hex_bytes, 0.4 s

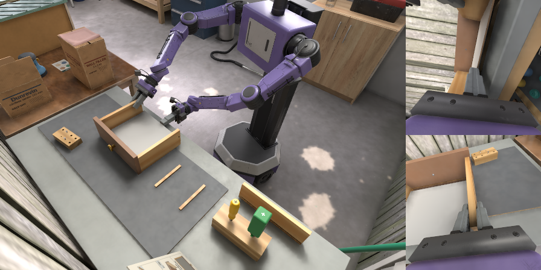R -305 775 898, -57 57 -59, -72 0 70, 19. L -162 835 841, -69 0 -72, 0 100 0, 0. Base. Camera 1624, 3 74 67, 100 -4 0

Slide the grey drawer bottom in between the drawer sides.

800800800800800800FFF7FE7FB8D2800800800FEC800800800
